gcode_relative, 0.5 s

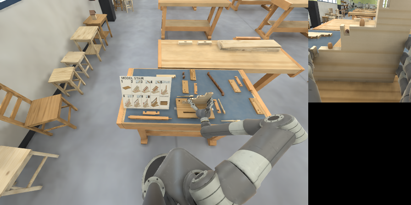R 654 205 86, 80 60 0, 60 -80 0, 152, tips 0 -97 173, 30 85 178, 0 85 178, -30 86 178. Base. Camera -5 200 869, 42 33 -84, 62 -78 0

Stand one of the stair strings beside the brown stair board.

G91 G1 X-1.2 Y0.8 Z-4.1 A-0.2 B0.4 C-0.6 S144.9
